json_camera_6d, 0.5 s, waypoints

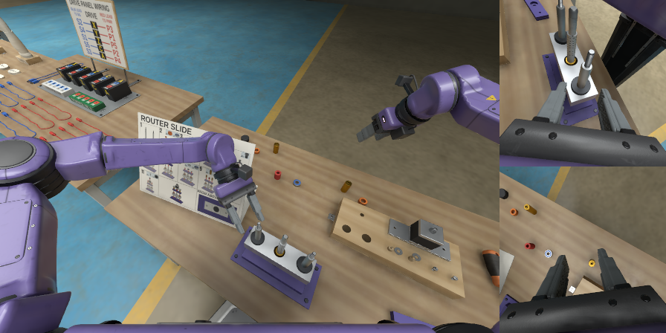R 359 -92 568, -10 25 96, 98 -12 13, 47. L 0 144 497, 41 91 8, -84 41 -35, 51. Base. Head 0 50. Camera 635, 0 -64 -77
{"right": {"position": [0.359, -0.092, 0.568], "rotation": [-0.146, -0.961, 0.236, 0.984, -0.117, 0.132], "gripper": 0.047}, "left": {"position": [0.000, 0.144, 0.497], "rotation": [0.352, -0.073, -0.933, -0.843, 0.408, -0.350], "gripper": 0.051}, "base": [0.000, 0.000, 0.000], "head": [-0.001, 0.872]}

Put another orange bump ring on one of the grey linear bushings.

{"right": {"position": [0.399, -0.032, 0.637], "rotation": [-0.550, -0.831, -0.087, 0.713, -0.521, 0.469], "gripper": 0.047}, "left": {"position": [-0.072, 0.081, 0.503], "rotation": [0.700, -0.256, -0.667, -0.352, 0.688, -0.634], "gripper": 0.051}, "base": [0.000, 0.000, 0.000], "head": [-0.001, 0.872]}
